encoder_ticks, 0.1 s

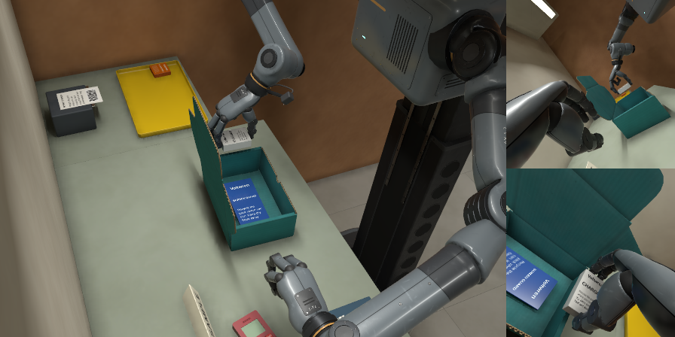R joints 62 66 -101 137 16 -76 111, 437 -110 127, -1 0 -100, 100 -10 -1, 67, tips 17 4 124, 27 87 125, 6 87 125, -14 42 56. L joints 28 60 -27 58 149 -92 -101, 523 320 155, 5 -71 -71, -5 70 -71, 30, tips 17 -24 124, 26 -70 125, 6 -70 125, -13 -40 67. Torso joints 778. Base. Camera 837 774 979, -33 -63 -70, -91 42 5
2758,2799,905,3611,2230,1187,3310,67,17,4,124,27,87,125,6,87,125,-14,42,56,2371,2726,1739,2710,3740,1005,899,30,17,-24,124,26,-70,125,6,-70,125,-13,-40,67,778,0,0,2048

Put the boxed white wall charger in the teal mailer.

2775,2674,932,3558,2276,1121,3327,52,18,22,123,26,80,125,6,76,123,-13,42,56,2372,2725,1739,2708,3740,1003,899,30,17,-24,124,26,-70,125,6,-70,125,-13,-40,67,778,0,0,2048
